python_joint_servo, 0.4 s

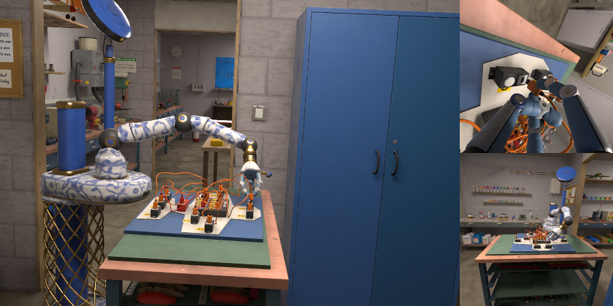R joints -32 70 -36 49 -13 62 104, 733 32 104, 29 -65 -70, 7 -72 69, 21, tips 0 28 102, 12 1 146, -15 2 148. Torso joints 573. Base. Camera 1273 -1705 555, -34 93 -15, 93 35 4
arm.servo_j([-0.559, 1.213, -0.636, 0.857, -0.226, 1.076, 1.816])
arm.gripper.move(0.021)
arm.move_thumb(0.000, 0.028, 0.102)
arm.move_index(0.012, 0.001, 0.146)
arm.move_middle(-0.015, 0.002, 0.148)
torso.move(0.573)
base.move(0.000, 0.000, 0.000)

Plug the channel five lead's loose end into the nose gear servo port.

arm.servo_j([-0.551, 1.236, -0.637, 0.815, -0.219, 1.116, 1.830])
arm.gripper.move(0.006)
arm.move_index(-0.002, 0.000, 0.140)
arm.move_middle(0.001, 0.000, 0.140)
